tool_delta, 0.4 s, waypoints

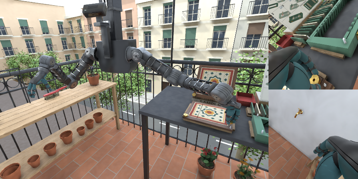R -644 320 847, 0 100 0, -46 0 -89, 96, tips 15 -12 123, 21 106 124, 4 106 125, -13 107 122. L 511 470 639, 0 100 0, -90 1 -43, 19, tips 16 -30 124, 24 -64 125, 6 -64 125, -10 -42 56. Base. Camera 533, -2 36 93, 100 6 0

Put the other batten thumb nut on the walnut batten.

R500500500 L510507512500500512486t501481494i499509497m500510496r500500500 B500500500
